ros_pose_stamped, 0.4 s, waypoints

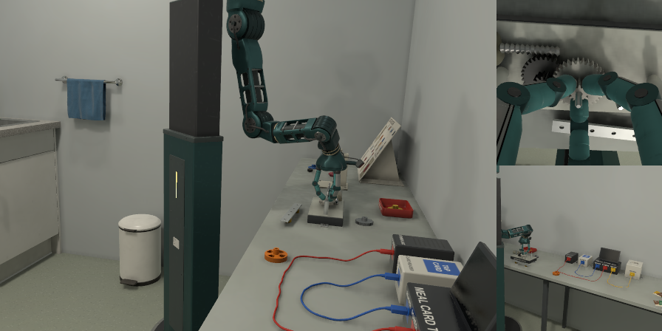R 232 -307 65, -1 1 -100, -96 -28 1, 10, tips 0 -12 152, 11 6 152, -13 8 152. Base. Camera -788 -1301 453, 56 80 -21, 83 -56 4
pose: {position: {x: 0.2318, y: -0.3070, z: 0.0653}, orientation: {x: -0.800, y: 0.600, z: 0.008, w: 0.002}}
gripper: {position: 0.0100}
thumb: {thumb_x: 0.0000, thumb_y: -0.0124, thumb_z: 0.1517}
index: {index_x: 0.0108, index_y: 0.0062, index_z: 0.1517}
middle: {middle_x: -0.0130, middle_y: 0.0075, middle_z: 0.1518}
base: {forward: 0.0000, left: 0.0000, turn_left: 0.000}

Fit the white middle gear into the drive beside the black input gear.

pose: {position: {x: 0.2309, y: -0.3068, z: 0.0648}, orientation: {x: -0.800, y: 0.600, z: 0.004, w: 0.003}}
gripper: {position: 0.0117}
thumb: {thumb_x: 0.0000, thumb_y: -0.0134, thumb_z: 0.1517}
index: {index_x: 0.0119, index_y: 0.0063, index_z: 0.1517}
middle: {middle_x: -0.0140, middle_y: 0.0075, middle_z: 0.1519}
base: {forward: -0.0002, left: 0.0000, turn_left: 0.000}
